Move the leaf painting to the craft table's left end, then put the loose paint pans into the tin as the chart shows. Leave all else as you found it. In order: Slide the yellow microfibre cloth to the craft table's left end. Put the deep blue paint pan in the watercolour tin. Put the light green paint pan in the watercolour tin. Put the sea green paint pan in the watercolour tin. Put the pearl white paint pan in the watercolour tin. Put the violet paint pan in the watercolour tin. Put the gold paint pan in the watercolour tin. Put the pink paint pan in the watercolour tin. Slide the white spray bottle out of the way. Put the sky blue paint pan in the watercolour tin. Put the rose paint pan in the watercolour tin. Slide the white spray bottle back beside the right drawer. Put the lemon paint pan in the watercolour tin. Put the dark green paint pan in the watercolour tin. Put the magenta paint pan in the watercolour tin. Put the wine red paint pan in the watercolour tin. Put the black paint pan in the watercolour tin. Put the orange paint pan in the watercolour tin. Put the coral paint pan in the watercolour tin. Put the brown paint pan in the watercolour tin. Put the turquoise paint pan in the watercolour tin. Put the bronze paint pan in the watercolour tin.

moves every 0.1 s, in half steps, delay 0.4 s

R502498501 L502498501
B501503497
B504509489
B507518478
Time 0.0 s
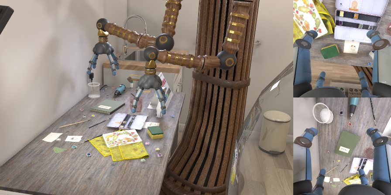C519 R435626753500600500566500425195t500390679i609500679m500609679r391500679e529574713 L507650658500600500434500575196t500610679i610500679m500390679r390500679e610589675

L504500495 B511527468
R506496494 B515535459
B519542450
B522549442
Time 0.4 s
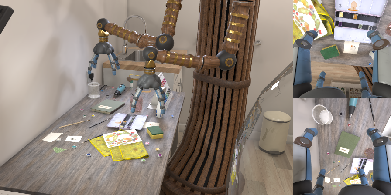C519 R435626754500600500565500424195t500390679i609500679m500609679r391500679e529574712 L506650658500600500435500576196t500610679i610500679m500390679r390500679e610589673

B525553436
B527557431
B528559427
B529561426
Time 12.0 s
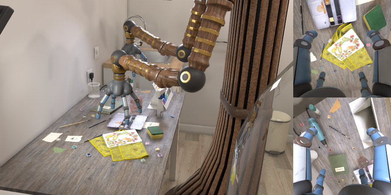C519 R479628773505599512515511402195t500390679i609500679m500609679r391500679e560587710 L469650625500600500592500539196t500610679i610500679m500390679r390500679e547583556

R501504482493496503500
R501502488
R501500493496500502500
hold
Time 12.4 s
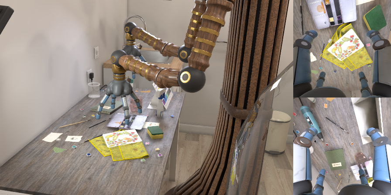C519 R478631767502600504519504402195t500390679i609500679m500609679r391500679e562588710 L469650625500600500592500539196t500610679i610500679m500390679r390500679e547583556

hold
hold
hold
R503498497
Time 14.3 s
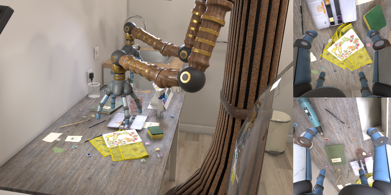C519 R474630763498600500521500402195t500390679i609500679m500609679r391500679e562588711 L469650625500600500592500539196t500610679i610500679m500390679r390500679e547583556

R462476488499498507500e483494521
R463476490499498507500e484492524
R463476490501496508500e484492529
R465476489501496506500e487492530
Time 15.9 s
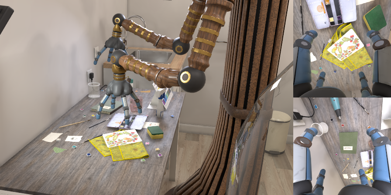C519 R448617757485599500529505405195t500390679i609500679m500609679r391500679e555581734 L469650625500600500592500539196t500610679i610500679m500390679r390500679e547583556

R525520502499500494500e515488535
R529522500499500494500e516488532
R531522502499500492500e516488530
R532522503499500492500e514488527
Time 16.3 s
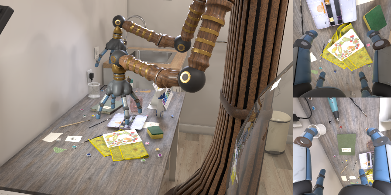C519 R451621758488599501530505405195t500390679i609500679m500609679r391500679e559579742 L469650626500600500592500539196t500610679i610500679m500390679r390500679e547583556

R529520502499502494500e513490525
R527518501499502494500e512492521
R526516499499500494500e508492518
R522512501499500494500e507492516
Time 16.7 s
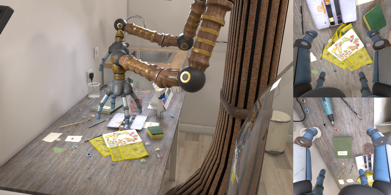C519 R456626758493600501530503405195t500390679i609500679m500609679r391500679e563577749 L469650626500600500592500539196t500610679i610500679m500390679r390500679e547583556

R518510501e504494514
R513506499e501496508
R510502498499500498500
hold
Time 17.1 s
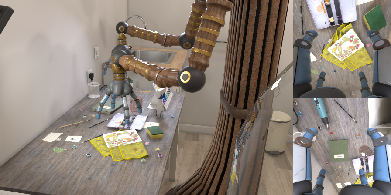C519 R463631759498600501529501404195t500390679i609500679m500609679r391500679e567576753 L469650626500600500592500539196t500610679i610500679m500390679r390500679e547583556

hold
hold
Ri502500499r498500499
Ri512500495r488500495
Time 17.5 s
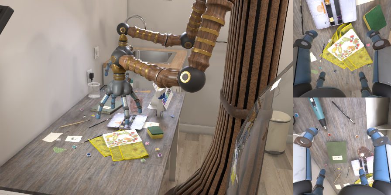C519 R465632759500600500529500404195t500390679i609500679m500609679r391500679e569575754 L469650626500600500592500539196t500610679i610500679m500390679r390500679e547583556

Ri521500490r479500490
Ri525500486r475500486
Ri518500489r482500489
Ri514500490r486500490
Ri510500492r490500492
Ri508500494r492500494
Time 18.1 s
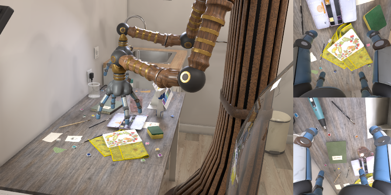C519 R465632759500600500529500404195t500390679i616500676m500609679r384500676e569575754 L469650626500600500592500539196t500610679i610500679m500390679r390500679e547583556

hold
hold
hold
hold
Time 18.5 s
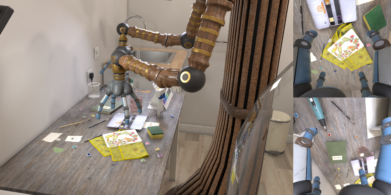C519 R465632759500600500529500404195t500390679i640500662m500609679r360500662e569575754 L469650626500600500592500539196t500610679i610500679m500390679r390500679e547583556

Re494506507 Le492508497
hold
Re492512508 L501496497e493514499
Re492512508 L501496497e493516499
R502496499e492516508 Le493518499
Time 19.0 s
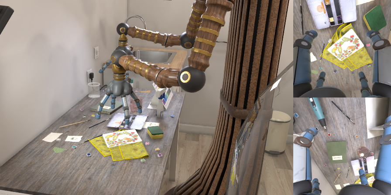C519 R465632759500600500529500404195t500390679i646500657m500609679r354500657e569575754 L469650626500600500592500539196t500610679i610500679m500390679r390500679e547583556

Re492516508 Le493518499
Re491518508 Le490520498
Re491520510 Le490522498
Re491520510 Le490524498
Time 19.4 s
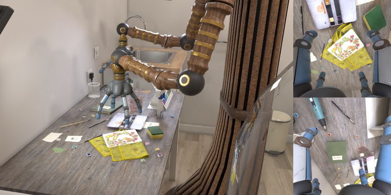C519 R465632759500600500529500404195t500390679i646500657m500609679r354500657e568578755 L469650626500600500592500539196t500610679i610500679m500390679r390500679e546587555

Re490522511 L503498497500502500500e488526499
Re490524511 Le487528499
Re488524512 Le487530499
Re488524512 Le484530498
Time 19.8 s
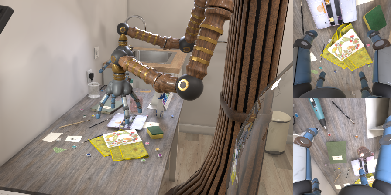C519 R465632759500600500529500404195t500390679i646500657m500609679r354500657e568582757 L469650625500600500592500539196t500610679i610500679m500390679r390500679e545591554

Re486526513 Le482530499
Re486526513 L502500499e482532499
Re486526513 Le482532499
Re484526514 Le480532500
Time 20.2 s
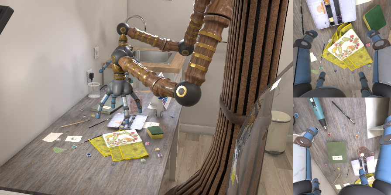C519 R465632759500600500529500404195t500390679i646500657m500609679r354500657e566588759 L469649625500600500592500538196t500610679i610500679m500390679r390500679e543598554

Re484524518 Le479532498
Re487516530 Le478532499
Re489508540 Le478532499
Re489502544 Le473526492
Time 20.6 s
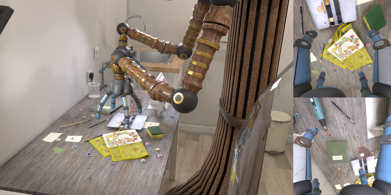C519 R465632759500600500529500404195t500390679i646500657m500609679r354500657e564594761 L469649626500600500592500538196t500610679i610500679m500390679r390500679e541605554

Re489500544 L501498497e457514473
Re489502540 Le446504462
Re487502536 Le447502464
Re489502533 Le451502469
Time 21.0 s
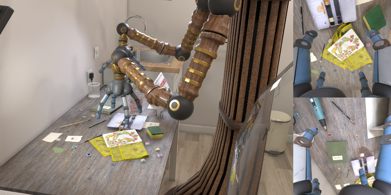C519 R465632759500600500529500404195t500390679i646500657m500609679r354500657e563598767 L469649626500600500592500538196t500610679i610500679m500390679r390500679e537612553

Re488502532 Le453502473
Re487504530 Le457504477
Re488504527 Le461504480
Re489504525 Le464504483
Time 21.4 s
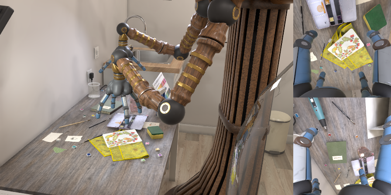C519 R465632759500600500529500404195t500390679i646500657m500609679r354500657e561599776 L469649625500600500592500538196t500610679i610500679m500390679r390500679e527615547

Re487502521 Le468502486
Re489502520 Le468502488
R503500497e490502517 Le472502491
Re489502516 Le474502492
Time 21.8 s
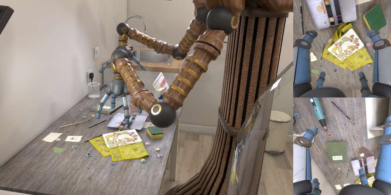C519 R465632760500600500529500404195t500390679i646500657m500609679r354500657e559600783 L469649625500600500592500539196t500610679i610500679m500390679r390500679e518616541

Re490502513 Le477502493
R502498499e490502511 L502500499e480502494
Re491502508 Le482500495
Re492500508 Le486502498
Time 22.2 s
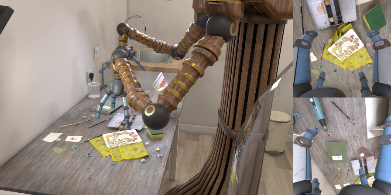C519 R465632759500600500529500404195t500390679i646500657m500609679r354500657e558601787 L469649625500600500592500539196t500610679i610500679m500390679r390500679e512617538

hold
Re493502505 Le490500498
hold
R501500497 L501502497
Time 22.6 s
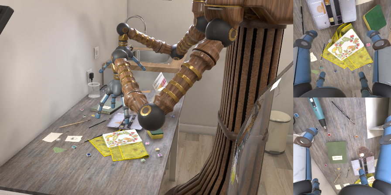C519 R465632759500600500529500404195t500390679i646500657m500609679r354500657e557601790 L469649626500600500592500538196t500610679i610500679m500390679r390500679e508617536

Re495498502 Le496500500
hold
hold
hold
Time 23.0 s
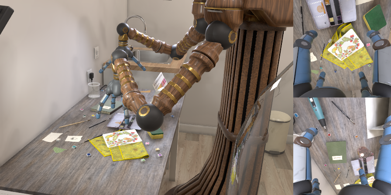C519 R465632759500600500529500404195t500390679i646500657m500609679r354500657e556602791 L469649625500600500592500538196t500610679i610500679m500390679r390500679e506617536

hold
L507518495500502500500e498488486
L511538491499504498500e495476469
L509552490498506495500e487466464
L504558494499506494500e478458470
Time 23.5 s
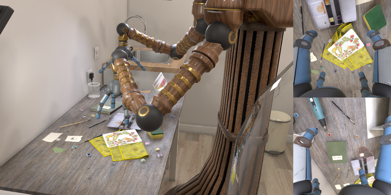C519 R465632759500600500529500404195t500390679i646500657m500609679r354500657e556601792 L469650625500600500592500538196t500610679i610500679m500390679r390500679e505618536

L501554497499506494500e477458477
L501544497500504496500e480466485
L501524497e490480491
hold
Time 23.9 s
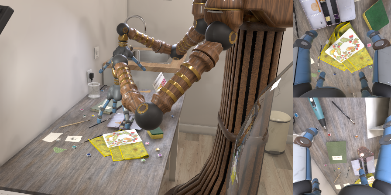C519 R465632759500600500529500404195t500390679i646500657m500609679r354500657e556601791 L471657624502600499593499536196t500610679i610500679m500390679r390500679e504613531

hold
hold
hold
hold
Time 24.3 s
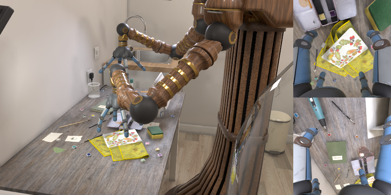C519 R465633759500600500529500404195t500390679i646500657m500609679r354500657e556602792 L471667624505600498594496533196t500610679i610500679m500390679r390500679e500606527

hold
L504518498
L504536498
L501542497
L501540497502502499500
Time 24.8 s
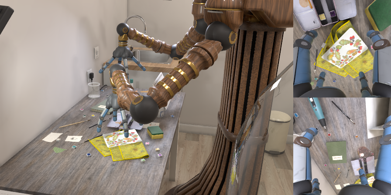C519 R465632759500600500529500404195t500390679i646500657m500609679r354500657e556601791 L471667624505600498594496533196t500610679i610500679m500390679r390500679e500606527

L503536497
L501530497500500500500
L502520499e499502503
L502512499
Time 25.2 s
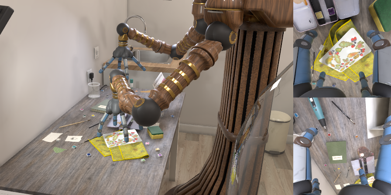C519 R465632759500600500529500404195t500390679i646500657m500609679r354500657e556601792 L471674624506600498594495533196t500610679i610500679m500390679r390500679e502608527

hold
hold
hold
hold
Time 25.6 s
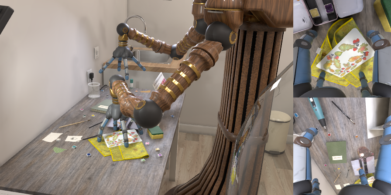C519 R465632759500600500529500404195t500390679i646500657m500609679r354500657e556601792 L471680624506600498594495532196t500610679i610500679m500390679r390500679e504610528

Lt500496500i496500500m500504500r504500500
Lt500490500i490500500m500510500r510500500
Lt500488500i488500500m500513500r512500500
Lt500491500i489500500m500513501r511500500
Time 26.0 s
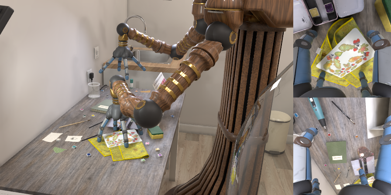C519 R465632759500600500529500404195t500390679i646500657m500609679r354500657e556601792 L471681624505600498594495532196t500610679i610500679m500390679r390500679e504610527

Lt500494500i491500500m500512501r509500500
Lt500495500i496500500m500506501r504500500
Lt500495500i497500500m500506501r503500500
Lt500503500i496500500m500506501r504500500
Lt500503500i494500500m500508501r506500500
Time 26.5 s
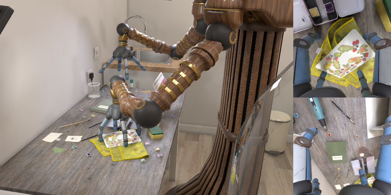C519 R465632759500600500529500404195t500390679i646500657m500609679r354500657e556601792 L471681624505600498594495532177t500597679i597500679m500401678r403500679e504610527

Lt500501500i494500500m500509501r506500500
Lt500497500i495500500m500508501r505500500
Lt500496500i496500500m500508500r505500500
hold
